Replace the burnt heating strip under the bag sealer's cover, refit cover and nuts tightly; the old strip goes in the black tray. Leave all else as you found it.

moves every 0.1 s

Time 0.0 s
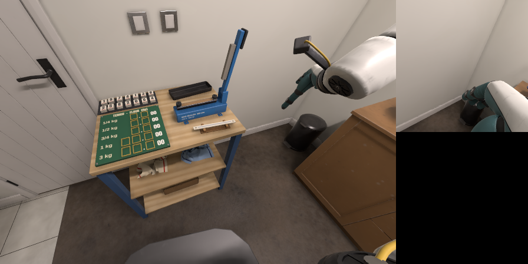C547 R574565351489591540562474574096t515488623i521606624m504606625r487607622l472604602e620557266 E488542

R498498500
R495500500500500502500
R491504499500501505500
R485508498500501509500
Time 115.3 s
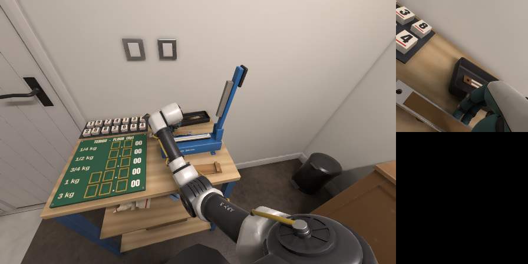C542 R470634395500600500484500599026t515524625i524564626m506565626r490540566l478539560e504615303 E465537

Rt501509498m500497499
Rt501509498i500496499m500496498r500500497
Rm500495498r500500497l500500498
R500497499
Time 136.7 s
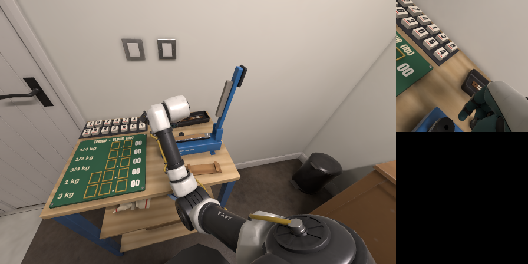C542 R470615372500600500459501591017t515524625i515568625m507544574r490540566l478539559e501619296 E465537

R476498489i500501500
R476498488i500501500
R487499480t508507500
R503499473t506509499
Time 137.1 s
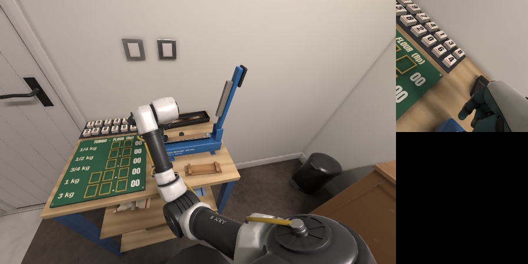C542 R463615368500600500459500591020t514522625i515569626m507544574r490540566l478539559e494618290 E465537

R517499482t502503500
R520498499t499500500
R514498507
R509499505
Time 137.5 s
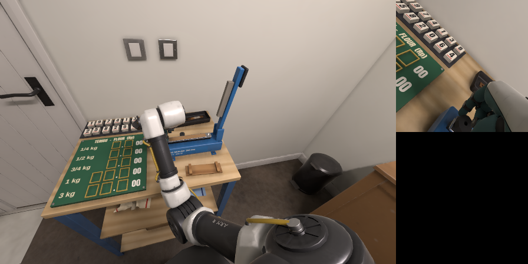C542 R468615365500600500459500591020t515525625i516575626m507544574r490540566l478539559e498621290 E465537

Ri499493499
Ri499492499
Ri500491499
Ri500490498
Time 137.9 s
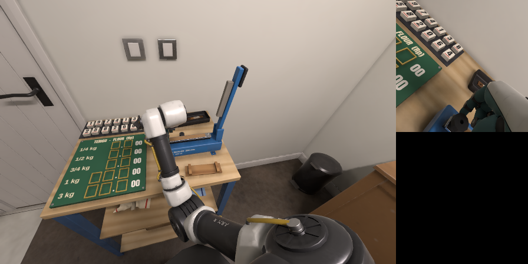C542 R469615365500600500459500591021t515524625i514576626m507544574r490540566l478539559e498621290 E465537

Ri501488498
R503498498i501487498
R512498499i501487498
R518498503i501486497
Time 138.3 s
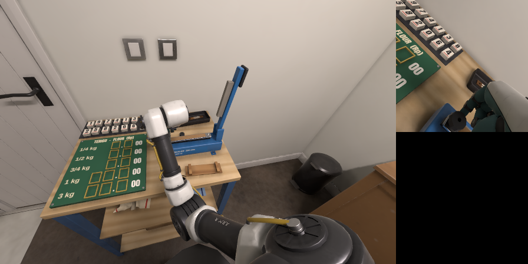C542 R470615365500600500459500591020t515524625i514575626m507544574r490540566l478539559e500621290 E465537

R509499515i502484497
R493499523
R482498514i500500501
R479498497i499507502
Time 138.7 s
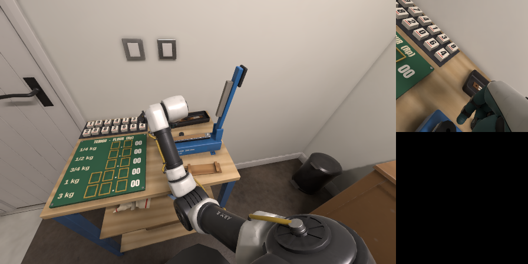C542 R470615372500600500459501591014t514524625i516561624m507544574r490540566l478539559e501619296 E465537

R476498489i499508502
R476498487t506503500i500506501
R489499479t508507499i500503500
R505499474t506508499
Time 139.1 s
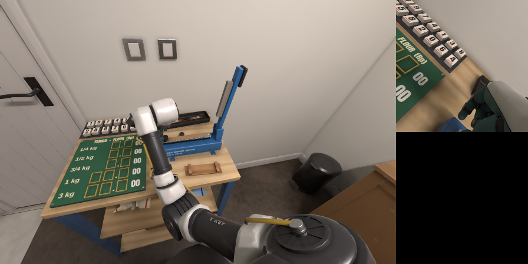C542 R463615366500600500459500591018t516524624i515569625m507544574r490540566l478539559e494618290 E465537

R518499484t501502500
R521498501t499500500
R524498509
R525499510t499499500
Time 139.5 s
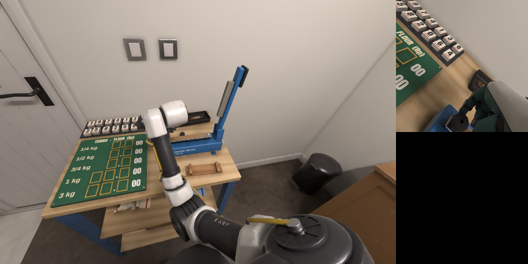C542 R471615366500600500459500591021t515525624i515577626m507544574r490540566l478539559e499621290 E465537

R512499517i498492499
R494498523i500492499
R482497513i500498500
R478498497
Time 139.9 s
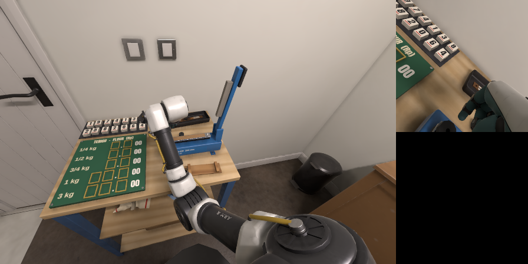C542 R469615372501600500459501591019t512523624i515569625m507544574r490540566l478539559e501619296 E465537

R476498489i500501500
R477499488t506503500i500501500
R489499479t508508500
R505499474t506509499
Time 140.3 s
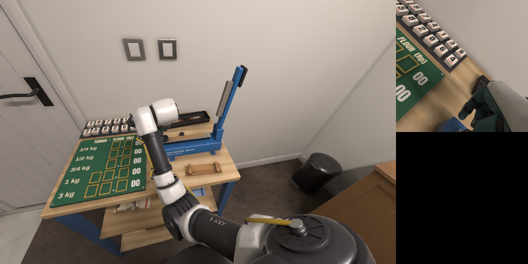C542 R463615366500600500459500591018t516524624i515569625m507544574r490540566l478539559e494618290 E465537

R517499484t501502500
R522498500t499500500
R524498508
R525499510
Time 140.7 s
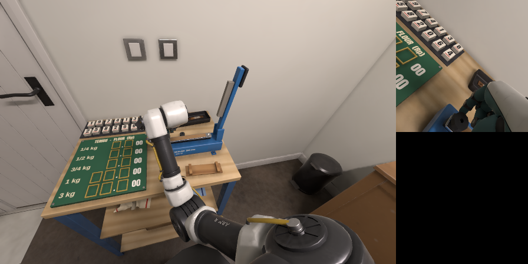C542 R471615365500600500459500591021t516525624i515577626m507544574r490540566l478539559e499621290 E465537

R512499518t499499500i499491499
R494498524i500491499
R482497513i500498500
R478498496
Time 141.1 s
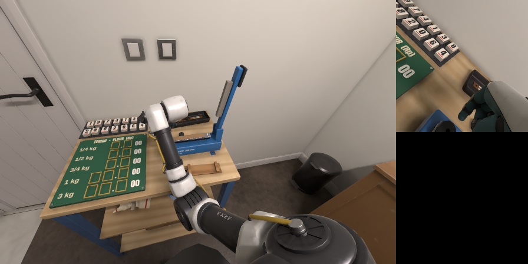C542 R469615372501600500459501591018t512523624i515568625m507544574r490540566l478539559e501619296 E465537

R476498489
R476498488t506503500i500501500
R489499480t509507500
R506499474t506509499
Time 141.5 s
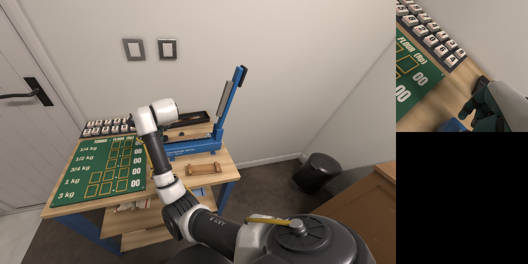C542 R462615367500600500459500591019t515522624i515569625m507544574r490540566l478539559e494618290 E465537

R518499484t501502500
R521498500t499500500
R524498508t498499500
R525499510
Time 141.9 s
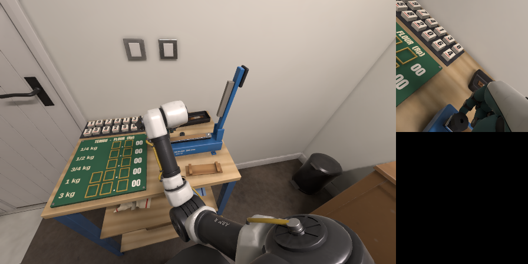C542 R471615365500600500459500591021t516524624i515577626m507544574r490540566l478539559e499621290 E465537

R512499518i499491499
R494498524i500492499
R481498513i500498500
R478499496
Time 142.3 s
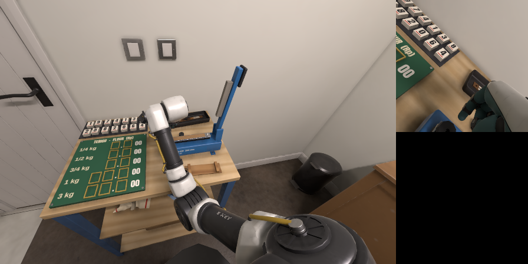C542 R469615372501600500459501591018t512523624i515569625m507544574r490540566l478539559e501619296 E465537

R476498489i500501500
R477498488t507502500
R489499479t509507500
R505499473t507509500
